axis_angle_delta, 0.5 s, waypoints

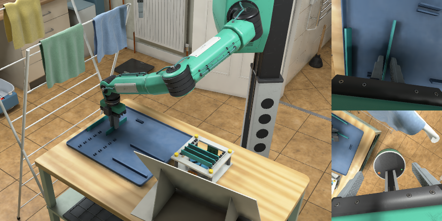R 500 -39 1297, 0 0 -100, 0 -100 0, 110. L 634 286 890, 0 0 -100, -77 63 0, 16. Base. Camera 503 1781 2018, -5 -82 -58, -100 6 1

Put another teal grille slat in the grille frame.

right position: 0.0 0.0 0.0; rotation: 0.60 -0.80 0.02 0.1
left position: -0.1 0.0 -0.3; rotation: -0.08 0.09 0.99 0.5; gripper: 0.0
base: 0.0 0.0 0.0
